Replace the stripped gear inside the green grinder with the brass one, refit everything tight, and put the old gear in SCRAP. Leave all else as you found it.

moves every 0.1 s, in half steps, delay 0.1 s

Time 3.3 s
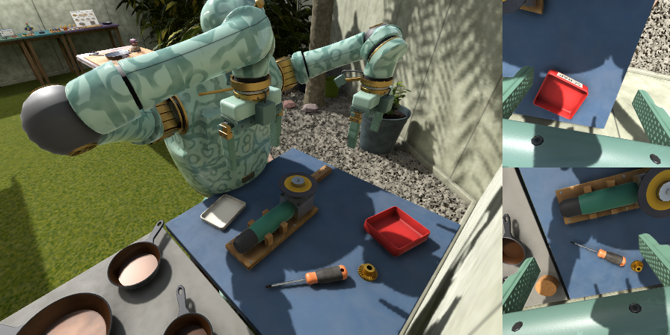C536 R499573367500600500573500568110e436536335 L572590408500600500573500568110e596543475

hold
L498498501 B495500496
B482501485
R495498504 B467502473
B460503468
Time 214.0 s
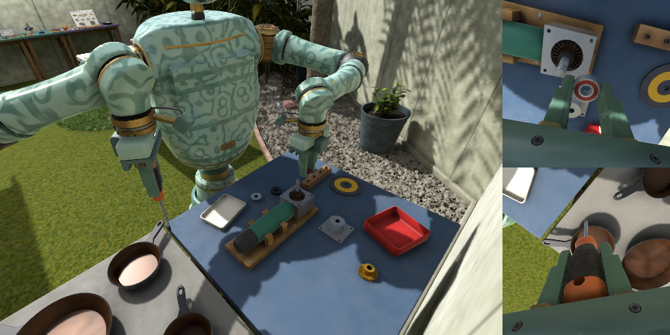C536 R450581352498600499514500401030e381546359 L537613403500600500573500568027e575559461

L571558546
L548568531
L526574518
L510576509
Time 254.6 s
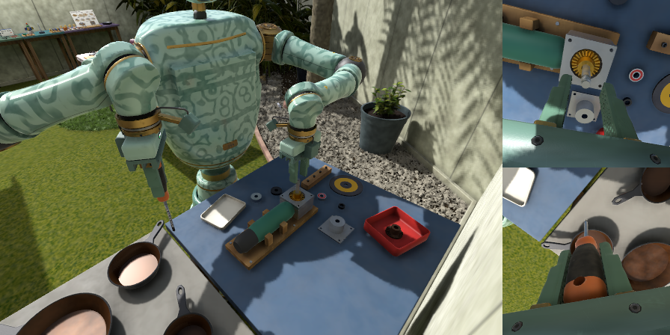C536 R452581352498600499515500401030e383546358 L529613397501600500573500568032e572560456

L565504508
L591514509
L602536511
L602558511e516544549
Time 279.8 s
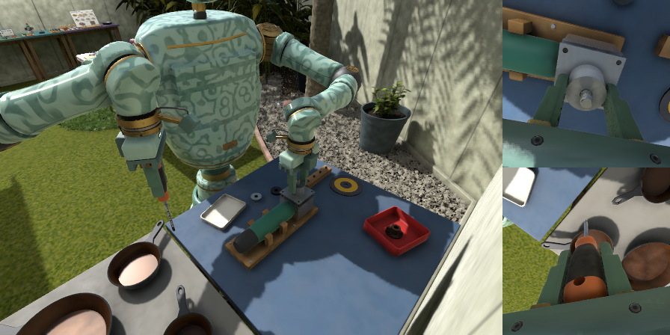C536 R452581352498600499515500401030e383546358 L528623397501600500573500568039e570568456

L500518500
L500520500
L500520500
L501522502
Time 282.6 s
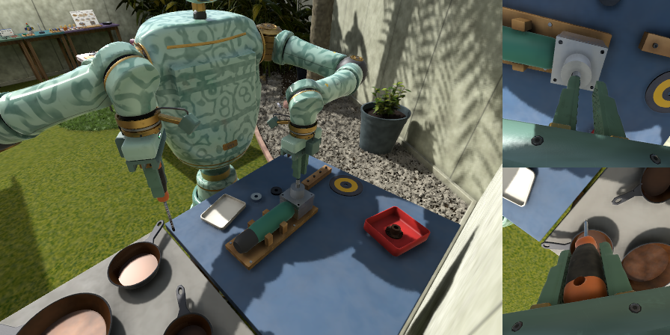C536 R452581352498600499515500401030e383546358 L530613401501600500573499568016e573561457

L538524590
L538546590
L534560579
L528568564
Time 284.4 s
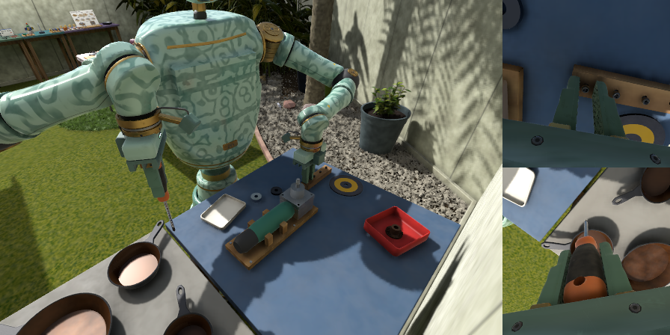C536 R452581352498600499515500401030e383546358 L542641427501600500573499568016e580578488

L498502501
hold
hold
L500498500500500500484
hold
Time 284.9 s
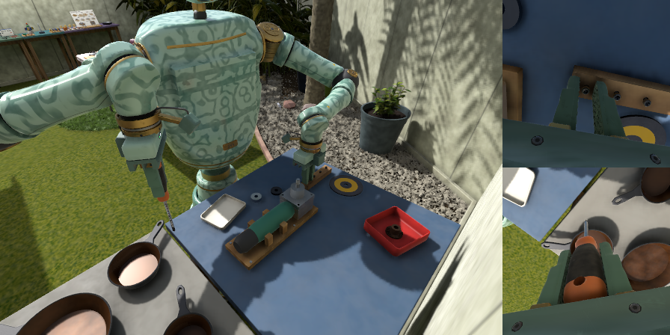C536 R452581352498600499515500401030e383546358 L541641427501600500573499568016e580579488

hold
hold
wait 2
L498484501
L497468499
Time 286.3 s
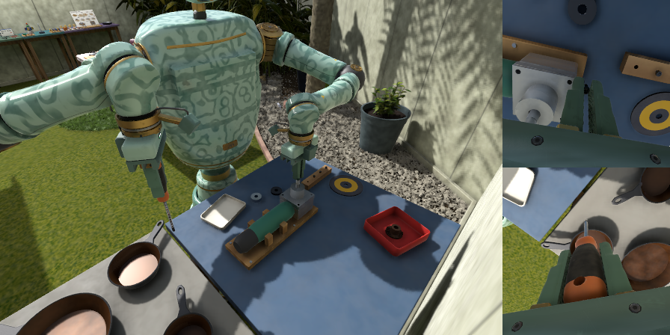C536 R452581352498600499515500401030e383546358 L530624410501600500573499568007e576569465

L496494495
L497500499
hold
hold
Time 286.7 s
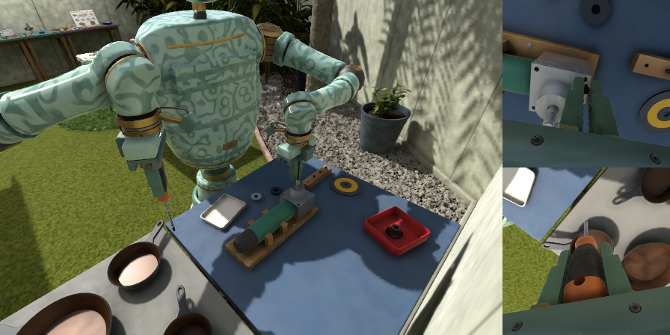C536 R452581352498600499515500401030e383546358 L528623408501600500573499568007e574568463

hold
L501506502
L500512500
L500512500
L500510500
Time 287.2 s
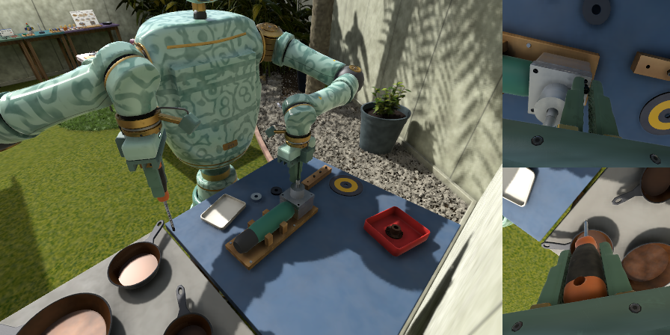C536 R452581352498600499515500401030e383546358 L528625408501600500573499568007e574569463

L500508500
L498508501
L499510503
L501512502e496516506
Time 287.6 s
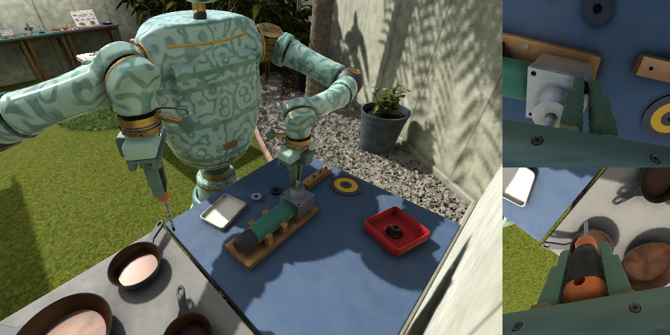C536 R452581352498600499515500401030e383546358 L528627408501600500573499568007e574571463

L500508500
hold
hold
L498500501500500500510
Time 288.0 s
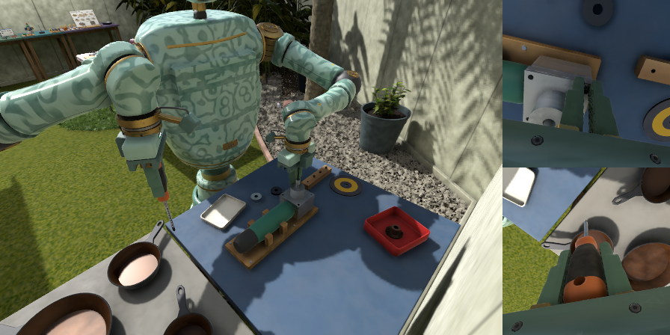C536 R452581352498600499515500401030e383546358 L528629408501600500573499568007e573573464

hold
hold
L501498502
hold
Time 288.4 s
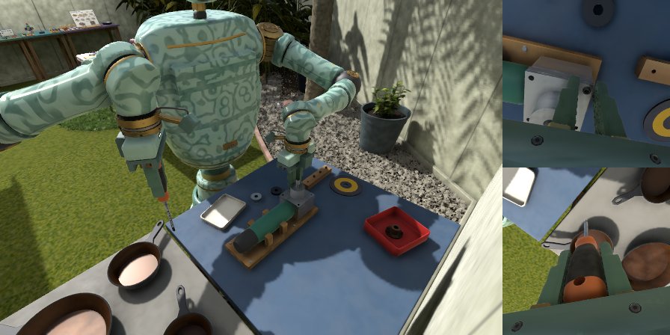C536 R452581352498600499515500401030e383546358 L528629408501600500573499568017e573573464

L501492502
L500488500
L500486500
L501486502
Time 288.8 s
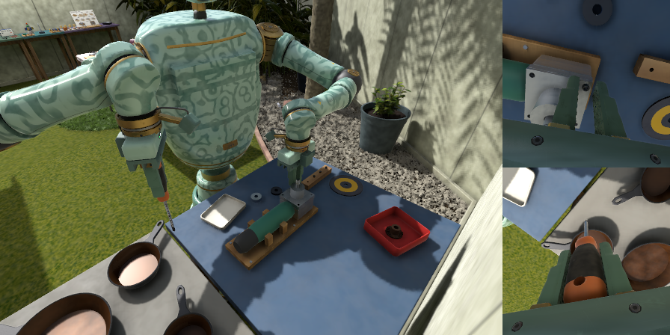C536 R452581352498600499515500401030e383546358 L528627408501600500573499568017e573572464

L508492510
L518498521
L536500540
L549504557
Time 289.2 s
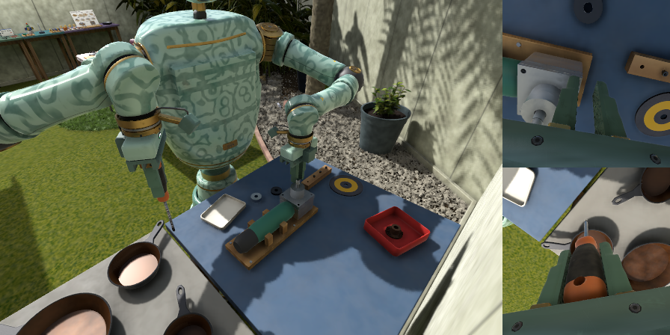C536 R452581352498600499515500401030e383546358 L531626411501600500573499568017e575571466

L559512568
L563518573
L565520572e524504598
L562522569e515506597
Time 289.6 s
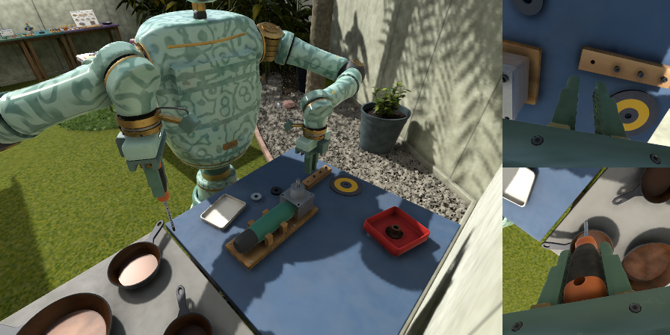C536 R452581352498600499515500401030e383546358 L544629426501600500573500568017e583570484

L552522560
L541522547
L522522526500500500500
L510522511
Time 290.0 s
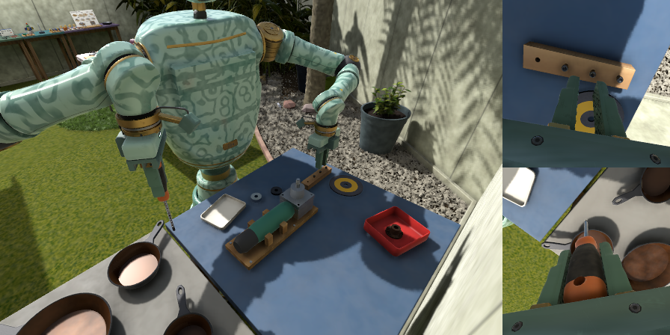C536 R452581352498600499515500401030e383546358 L555634438501600500573499568017e585571502

L503516503
L500510500
hold
hold
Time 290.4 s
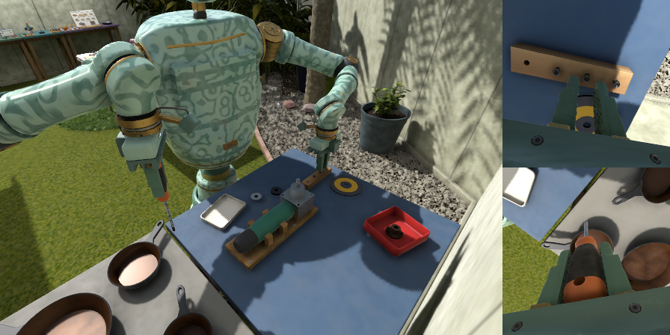C536 R452581352498600499515500401030e383546358 L555637438501600500573500568017e584572504

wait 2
L500502500
L500512500
L501520502
L501518502
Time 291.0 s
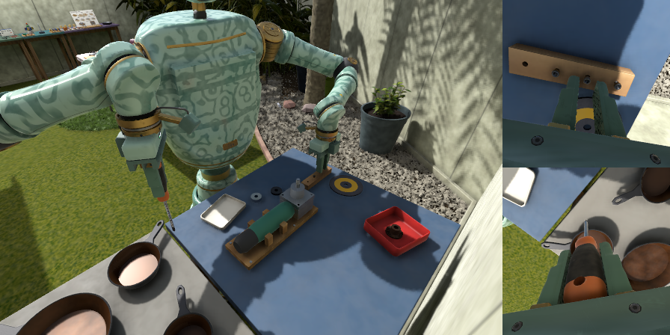C536 R452581352498600499515500401030e383546358 L555639438501600500573499568017e584573504

L500512500
L500506500
hold
hold
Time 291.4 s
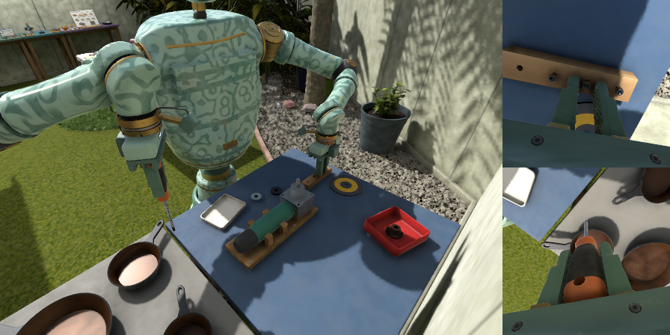C536 R452581352498600499515500401030e383546358 L555641438501600500573499568017e583574504

L498498501500500500483
hold
L500500500
hold
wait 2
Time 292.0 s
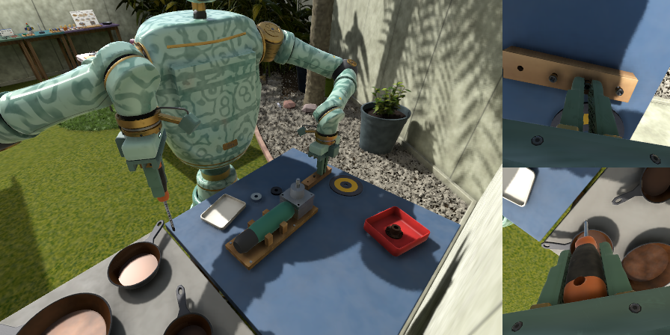C536 R452581352498600499515500401030e383546358 L555641438501600500573500568007e583574504

hold
L500482500
L499464498
L493454488
L484450474
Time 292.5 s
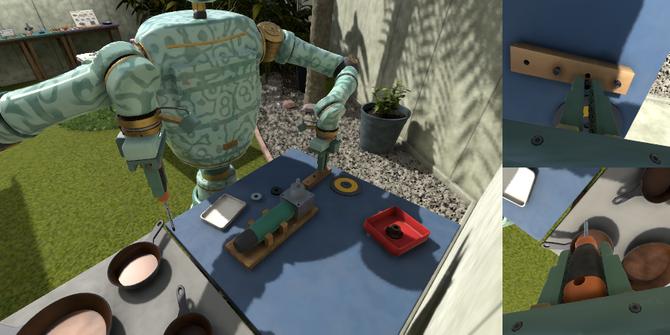C536 R452581352498600499515500401030e383546358 L555636438501600500573500568007e584572504

L472446448
L460446425
L453448413
L451446409
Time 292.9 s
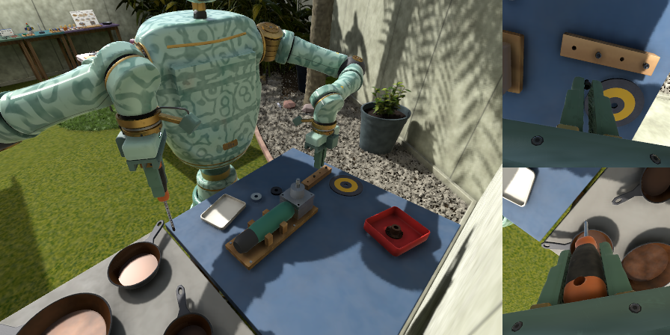C536 R452581352498600499515499401030e383546358 L547623422501600500573499568007e583568484

L451446409
L451448409
L451460407e454482404
L451478409
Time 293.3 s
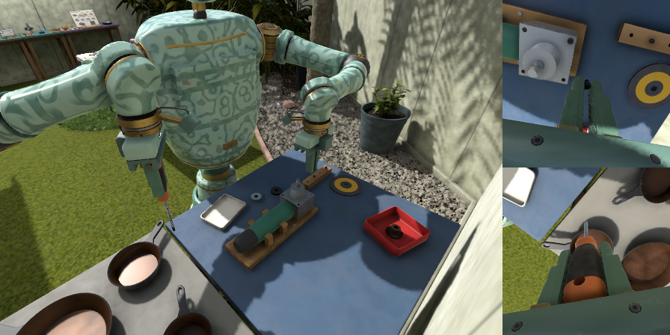C536 R452581352498600499515499401030e383546358 L538613404501600500573499568007e578562466

L457504420
L465526434
L478546459498500501500
L491552482
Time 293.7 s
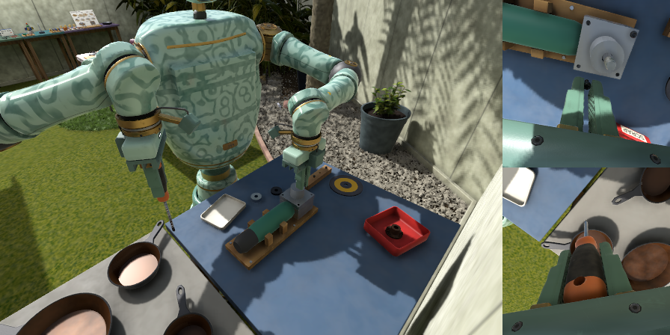C536 R452581352498600499515500401030e383546358 L529615387501600501573499568007e566562450

L499542496
L499526503
L501512502
hold
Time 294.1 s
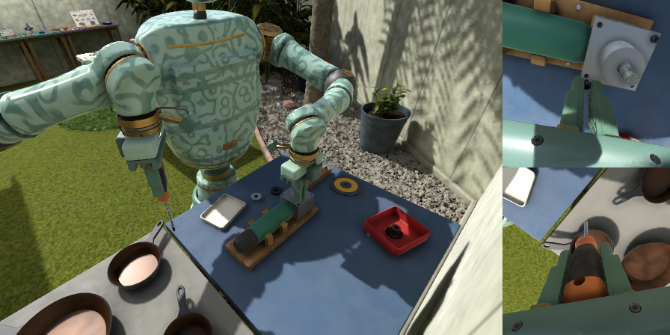C536 R452581352498600499515500401030e383546358 L528623386501600500573499568007e563568449

hold
hold
L499506503
L498510501
L500512500
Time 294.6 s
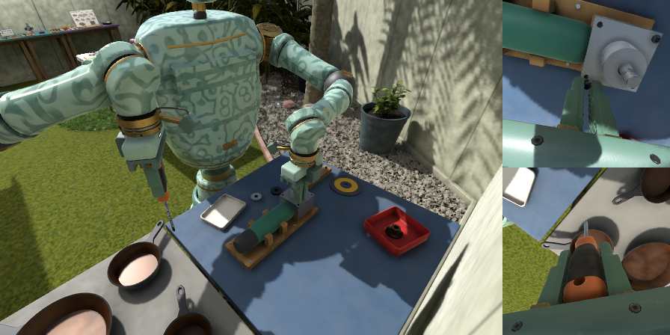C536 R452581352498600499515500401030e383546358 L528624386501600500573499568007e563569449

L500510500
L501508502
L501508502
L500510500
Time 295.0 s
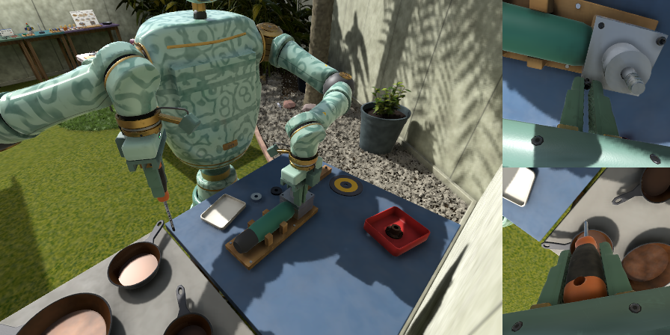C536 R452581352498600499515500401030e383546358 L528627386501600500573499568007e563570449

L498512501
L499508503
hold
hold
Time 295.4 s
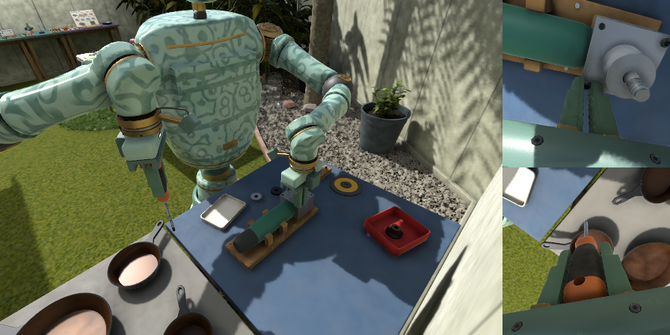C536 R452581352498600499515500401030e383546358 L528629386501600500573500568007e562571450

L498500501500500500510
hold
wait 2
L501498502
L501490502
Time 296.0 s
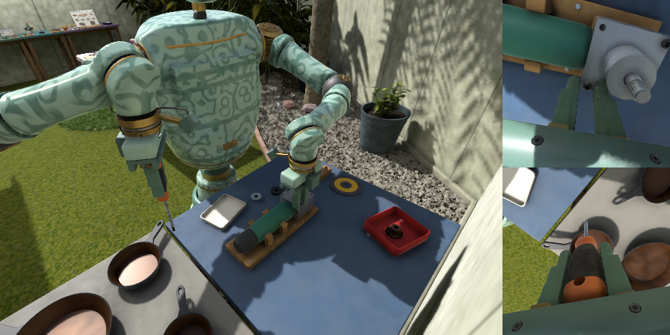C536 R452581352498600499515500401030e383546358 L528629386501600500573499568017e562571450

L500478500
L500464500
L501452504e508476497
L505444513e517472505
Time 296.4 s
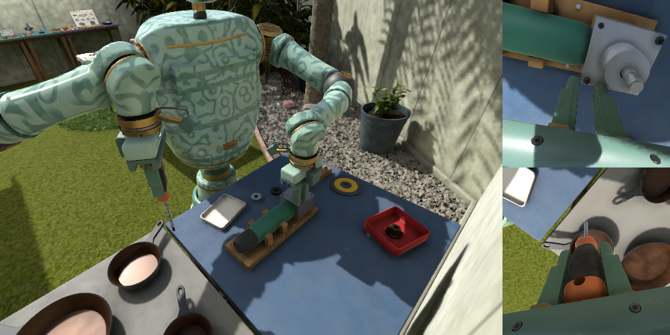C536 R452581352498600499515500401030e383546358 L528624386501600500573500568017e563569449

L510446526
L520462548
L528482569
L535496583
